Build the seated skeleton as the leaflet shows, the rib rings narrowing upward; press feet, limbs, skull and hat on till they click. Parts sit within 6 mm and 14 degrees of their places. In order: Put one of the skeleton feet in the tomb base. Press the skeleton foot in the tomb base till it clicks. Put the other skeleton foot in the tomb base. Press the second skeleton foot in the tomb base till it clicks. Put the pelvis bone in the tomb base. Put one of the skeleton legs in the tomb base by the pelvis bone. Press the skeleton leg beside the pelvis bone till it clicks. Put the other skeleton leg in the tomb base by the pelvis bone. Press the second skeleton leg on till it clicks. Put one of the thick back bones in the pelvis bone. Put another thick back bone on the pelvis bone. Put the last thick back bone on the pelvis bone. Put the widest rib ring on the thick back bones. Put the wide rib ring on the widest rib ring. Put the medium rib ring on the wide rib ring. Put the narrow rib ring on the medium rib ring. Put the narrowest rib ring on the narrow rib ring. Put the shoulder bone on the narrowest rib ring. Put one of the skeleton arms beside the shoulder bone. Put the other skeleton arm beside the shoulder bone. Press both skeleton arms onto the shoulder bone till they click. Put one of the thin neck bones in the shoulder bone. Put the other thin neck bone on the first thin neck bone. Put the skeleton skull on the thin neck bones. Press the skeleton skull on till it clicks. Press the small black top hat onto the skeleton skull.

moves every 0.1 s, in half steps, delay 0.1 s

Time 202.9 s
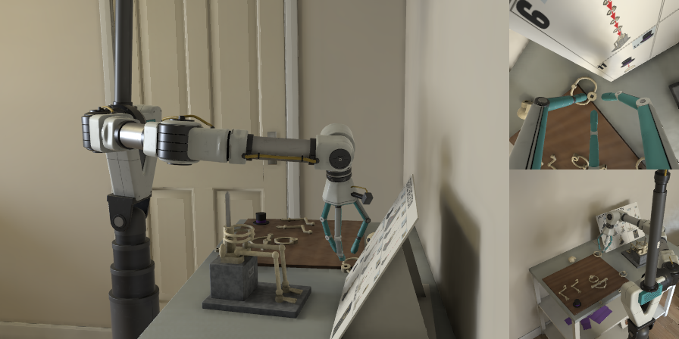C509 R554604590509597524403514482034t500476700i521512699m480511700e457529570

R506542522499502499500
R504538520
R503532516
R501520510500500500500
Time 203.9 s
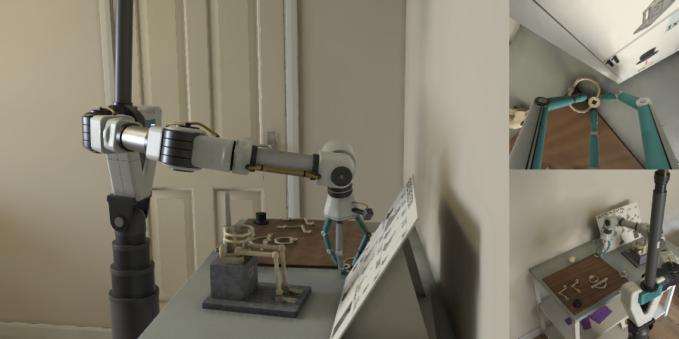C509 R555614594509597523403514482033t500477700i520512699m480511699e459533571

Rt500506499i496498500
Rt500506499i496498500m504498500
Rt500505500i496498500m504498500
Ri496497500
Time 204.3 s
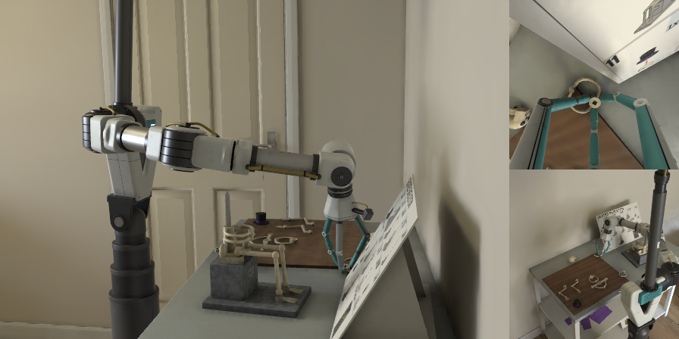C509 R555614594509597523403514482022t500484699i516510700m484509699e459533571

Rt500498500i500499500m504498500
Rt500504498i495497498m504497498
Rt500509497i490494496m509495497
Rt500512496i486493495m510494496
Rt500507498i491495497m507496498
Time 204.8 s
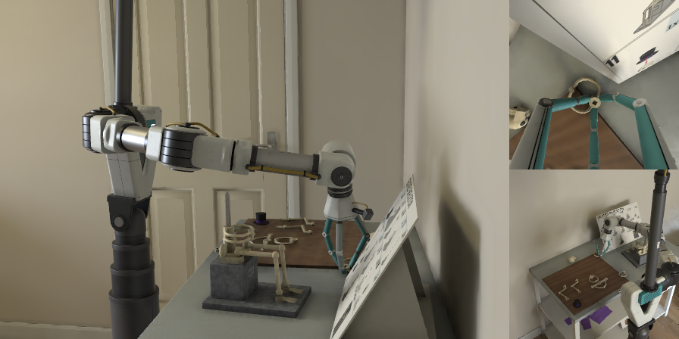C509 R555614594509597523403514482020t500485699i516509700m486508699e459533571

Ri492494497
Ri492493497
hold
hold
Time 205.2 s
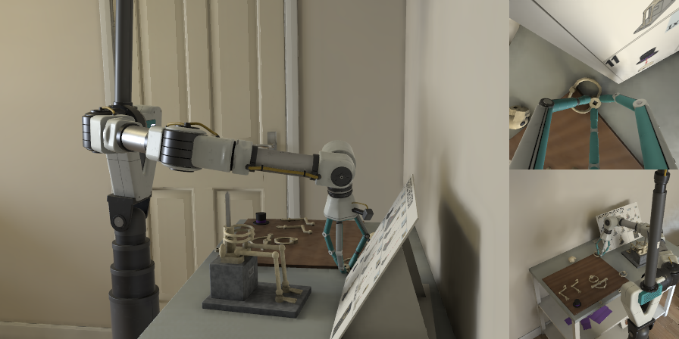C509 R555614594509597523403514482019t500486699i515510699m486508699e459533571

R499472501
R497442503
R492406499499504501500
R479388494497506503500
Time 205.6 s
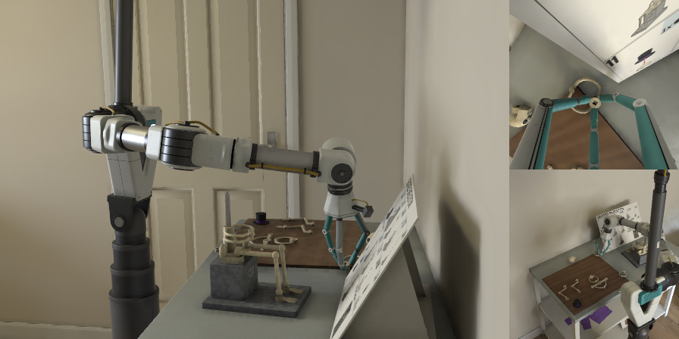C509 R555611593509597523403514482019t500485699i515509699m486508699e459532571

R455388479496510504500
R429398464495514507500
R409410455494516508500
R403416450492516509500
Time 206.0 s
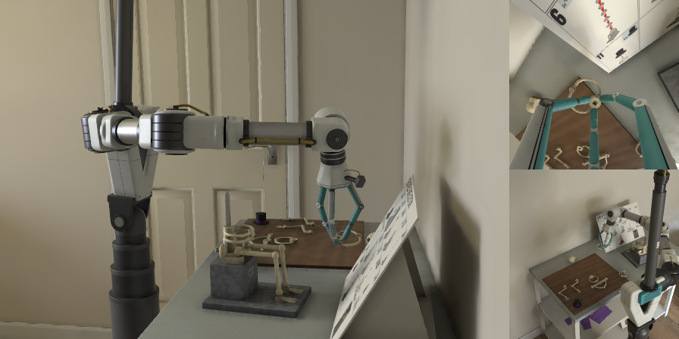C509 R549592590509597521402512487019t500485699i515509699m486508699e453522566

R400420450492516509500i491493497m508496497
R400422450492518509500t500507498i490492496m510495496
R400422450491520508500t500508498i489492496e422462463
R401422451491520508500m510495496
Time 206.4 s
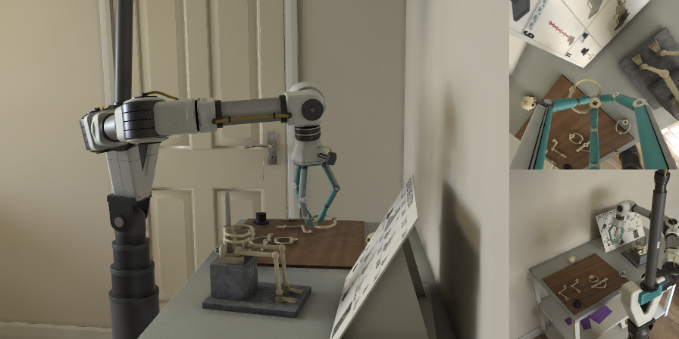C509 R532579581506599516400507497019t500485699i515509699m487508699e439515558

R401420451491518508500t500509497i488492495
R403420450491518508500t500506498i491494497m506497498
R401420449491518508500
R401422451491518508500t500507498i491493497m507496498
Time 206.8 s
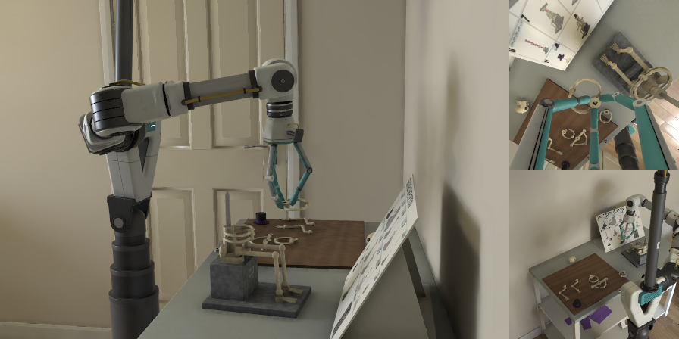C509 R515565571504599510400503509019t500485699i516509699m487508699e425510552

R401422451491518508500
R401424451493518507500i490493496m508495497
R404430452493516507500t500508498i489492496m509495497
R409446455493514504500
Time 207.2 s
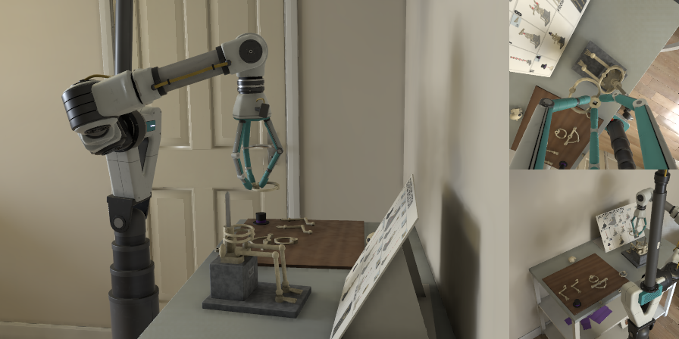C509 R498552561501600504402500520019t500485699i516509699m487508699e412507549

R434480468493510504500
R461512483496508504500t500508497m509495497
R485524495
hold
